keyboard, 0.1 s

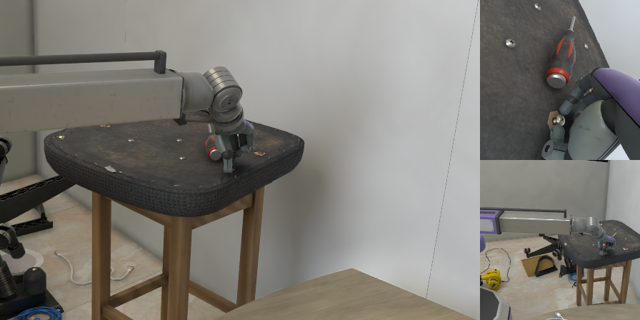R 21 582 1499, 19 98 -1, 8 0 100, 3, tips 18 32 104, 18 63 105, 6 36 86, -8 32 78, -18 32 70. Camera 783, 2 35 94, 100 -7 0

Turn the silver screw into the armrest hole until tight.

> x3 thumb 0 1 0 index 1 -1 0
